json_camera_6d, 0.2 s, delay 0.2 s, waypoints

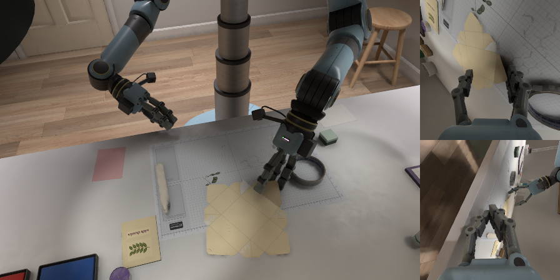R -108 -43 794, 81 59 1, 35 -47 -81, 0. L 128 102 647, -37 87 33, 60 -5 80, 68. Camera 580, -4 -68 -73
{"right": {"position": [-0.108, -0.043, 0.794], "rotation": [0.466, -0.658, 0.591, 0.355, -0.473, -0.807], "gripper": 0.000}, "left": {"position": [0.128, 0.102, 0.647], "rotation": [-0.715, -0.488, 0.501, 0.596, -0.051, 0.801], "gripper": 0.068}}

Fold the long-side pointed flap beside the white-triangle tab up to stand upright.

{"right": {"position": [-0.108, -0.043, 0.794], "rotation": [0.467, -0.658, 0.591, 0.358, -0.470, -0.806], "gripper": 0.000}, "left": {"position": [0.128, 0.102, 0.647], "rotation": [-0.715, -0.485, 0.504, 0.604, -0.064, 0.795], "gripper": 0.010}}
